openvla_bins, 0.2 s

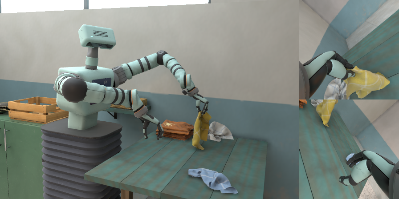R 12 169 1260, -2 99 16, 100 2 1, 40, tips 13 13 104, 18 66 105, 4 66 105. L 291 79 1555, -2 99 16, -98 -5 19, 0, tips 10 -31 105, 18 -40 105, 3 -40 106. Base. Camera 1324, 3 -99 -16

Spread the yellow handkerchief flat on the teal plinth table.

128 128 128 128 128 128 126 128 128 128 128 128 128 128 128 128 114 115 115 128 136 128 0 128 128 128 128 128 128 128 128 128 128 128 128
